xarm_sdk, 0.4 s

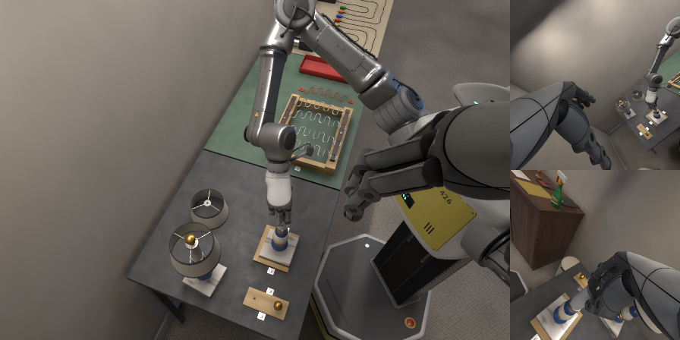R 454 -139 1039, -2 2 -100, 35 94 1, 26, tips 15 29 134, 28 72 135, 7 70 135, -12 46 60. L 485 202 1665, 0 1 -100, -70 71 0, 104, tips 9 10 133, 25 -112 135, 6 -113 135, -11 -113 131. Base. Camera 666 278 1915, -17 -55 -82, -95 32 -1
right.set_servo_cartesian([453.8, -139.2, 1039.1, 179.4, -1.3, 159.5])
right.set_gripper_position(211)
right.move_thumb(15.0, 28.9, 133.9)
right.move_index(27.8, 71.6, 135.1)
right.move_middle(6.8, 70.2, 135.0)
right.move_ring(-11.6, 46.2, 59.9)
left.set_servo_cartesian([485.2, 202.1, 1665.2, 179.8, 0.2, -135.6])
left.set_gripper_position(850)
left.move_thumb(8.8, 9.9, 133.1)
left.move_index(24.9, -112.4, 134.8)
left.move_middle(6.5, -112.6, 135.3)
left.move_ring(-11.4, -113.3, 131.3)
base.move(0.0, 0.0, 0.0)

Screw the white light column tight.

right.set_servo_cartesian([452.5, -138.3, 1039.3, 179.5, -0.8, 158.4])
right.set_gripper_position(239)
right.move_thumb(14.6, 27.1, 133.8)
right.move_index(27.9, 73.7, 135.2)
right.move_middle(6.9, 73.0, 135.3)
right.move_ring(-11.1, 46.3, 60.4)
left.set_servo_cartesian([484.7, 202.5, 1665.3, 179.8, 0.2, -135.6])
